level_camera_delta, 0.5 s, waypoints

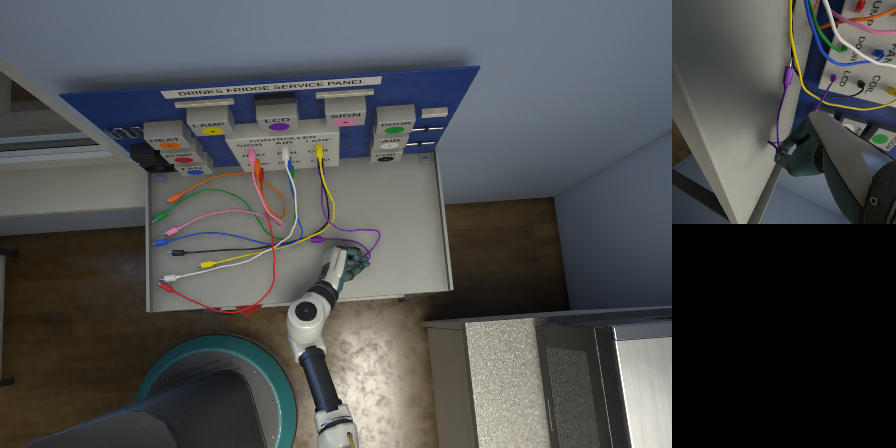R 62 1234 135, 82 54 18, -27 8 96, 0, tips 16 42 124, 17 51 125, 6 45 63, -10 43 56, -22 42 51. Base. Camera 1270, 0 98 18, 100 0 0

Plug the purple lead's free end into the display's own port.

R570503542501505500500t502520491i503479490m500500501r500500500l500500500 B500500500
